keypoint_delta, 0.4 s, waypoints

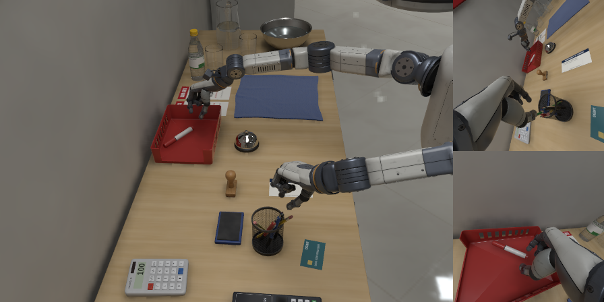R -146 788 1196, -27 93 -24, -74 -5 67, 18, tips 15 23 125, 15 70 125, 6 43 74, -10 40 66, -21 39 60. L 100 696 685, -37 93 4, 42 20 -88, 10, tips 15 -29 124, 15 -64 125, 6 -44 75, -10 -40 66, -22 -39 60. Camera 888, -3 63 78, 100 5 0

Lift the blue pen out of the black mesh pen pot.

R500500500497499503504500497t500500500i500500500m500500500r500500499l500500500 L486560494502501499498499507t500499500i500500500m500500500r500500500l500500500
